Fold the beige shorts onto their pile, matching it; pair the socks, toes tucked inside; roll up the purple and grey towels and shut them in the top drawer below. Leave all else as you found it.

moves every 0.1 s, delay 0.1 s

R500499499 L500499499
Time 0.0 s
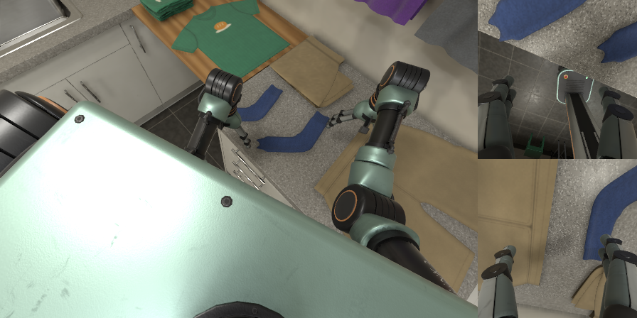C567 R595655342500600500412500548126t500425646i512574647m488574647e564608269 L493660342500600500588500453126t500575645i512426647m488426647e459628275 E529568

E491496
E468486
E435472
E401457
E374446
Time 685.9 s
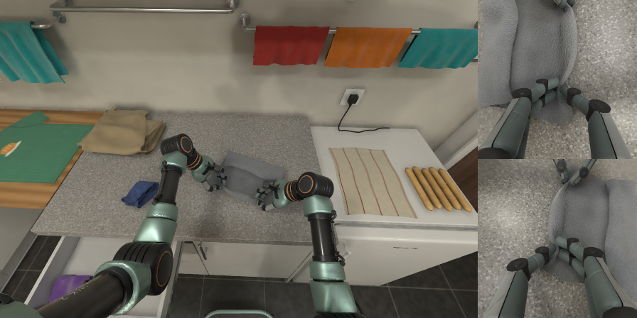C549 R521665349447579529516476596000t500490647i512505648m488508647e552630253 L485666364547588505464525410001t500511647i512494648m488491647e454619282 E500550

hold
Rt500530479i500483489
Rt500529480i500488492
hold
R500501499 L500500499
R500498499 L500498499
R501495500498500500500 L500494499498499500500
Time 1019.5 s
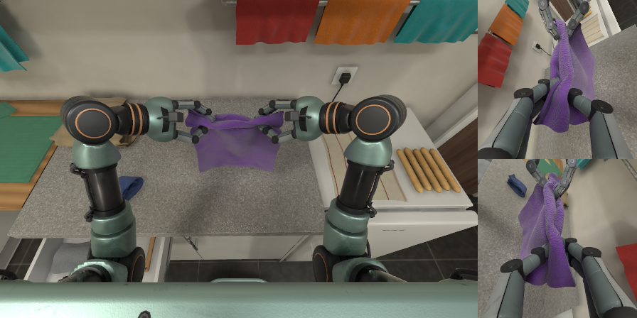C555 R517593347428551546499432573004t500484646i512503648m488507648e557625270 L483593346571551549501568427001t500514646i512497648m488494647e439625268 E500556

hold
R500503497 L500504497499500501500
R500509495500501499500 L500509495499499502500
R500515494499502498500 L500515493498498502500
R500519493498502498500 L500519493498498502500
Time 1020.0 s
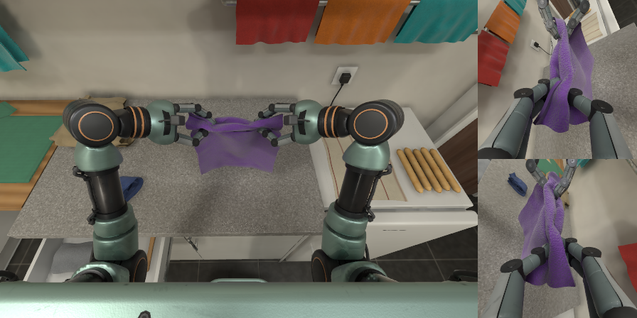C555 R517597345429553547499433574004t500484646i512503648m488507648e554626266 L483597345569553549501567426001t500514646i512497648m488494647e441626265 E500556

R500521494497501498500 L500521494497498503500
R500522496497501498500 L500522497497498503500
R501523500496501499500 L501523500497497503500
R501522503496501499500 L501522503496497503500
R500521506496501499500 L501520505496497504500
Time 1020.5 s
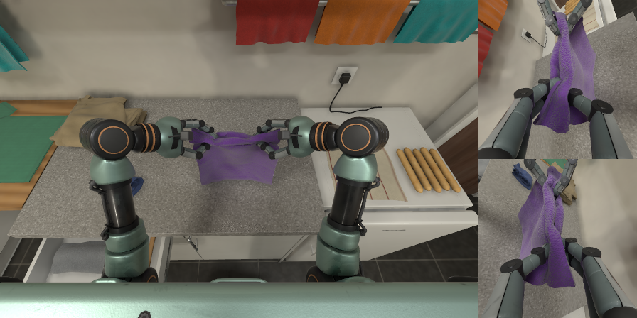C555 R517609345431557544499438578004t500484646i512503648m488507648e552628259 L483609345565559548501563422001t500514646i512498648m488494647e448628258 E500556

R500519508496501499500 L500520508496498504500
R500519510496501499500 L500519510497498503500
R500518512497501498500 L500518512497497503500
R500516514498501498500 L500516513497497503500
R500514516498501498500 L500514515497498503500
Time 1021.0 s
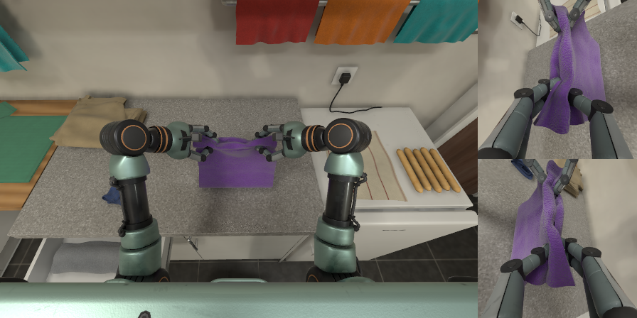C555 R517619351433562542498443582004t500484646i512503648m488507648e552627261 L483619350559566547501557418001t500514646i512498648m488494647e454627259 E500556

R500514517498501498500 L500513517498499503500
R500513517498501498500 L500513518498499502500
R500513516498501498500 L499513517498499502500
R500513516497501498500 L499514516498498502500
R499514516497501497500 L500514516499498502500
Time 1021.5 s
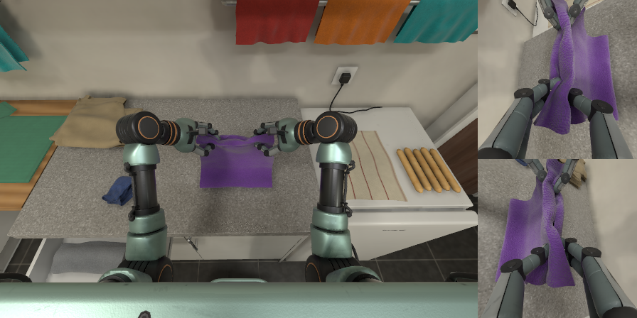C555 R517627360436566540498447585004t500484646i512503648m488507648e552626267 L483627360556570545501554416001t500514646i512498648m488494647e454626264 E500556

R500514516498502497500 L500514515499498502500
R500515515499502497500 L500515515498498502500
R500515515499502498500 L500515515498499502500
R500515515498502497500 L500515516498499502500
R500515516498502497500 L499515516499499502500
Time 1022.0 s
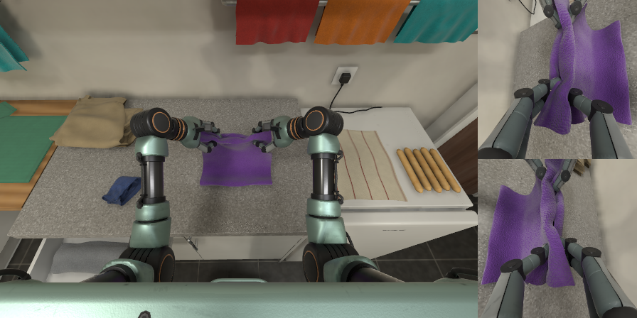C555 R517636369441570539498450587004t500484646i512503648m488507647e551623272 L483636369552573544501551414001t500514646i512498648m488494647e454624270 E500556

R500514516499502497500 L499515515499499502500
R500515516499502497500 L500515515499499502500
R500515515499502497500 L500514516498499501500
R500514515499502497500 L500514516498499501500
R500514516499503497500 L499515516
